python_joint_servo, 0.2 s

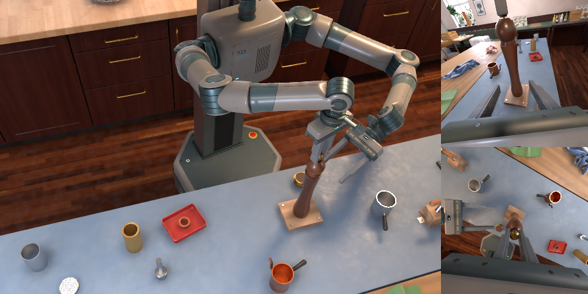R joints 117 16 -91 63 -69 107 -137, 678 -99 351, 0 0 -100, 13 -99 0, 24. L joints 82 41 -78 98 120 -43 -41, 664 8 188, 12 -88 -46, -99 -13 -1, 80. Torso joints 597. Base. Camera 1253 -767 1426, -54 31 -79, 46 89 3
right.servo_j([2.042, 0.278, -1.590, 1.105, -1.208, 1.867, -2.392])
right.gripper.move(0.024)
left.servo_j([1.430, 0.707, -1.368, 1.702, 2.095, -0.742, -0.713])
left.gripper.move(0.080)
torso.move(0.597)
base.move(0.000, 0.000, 0.000)

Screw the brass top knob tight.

right.servo_j([2.044, 0.278, -1.594, 1.105, -1.205, 1.867, -2.375])
right.gripper.move(0.014)
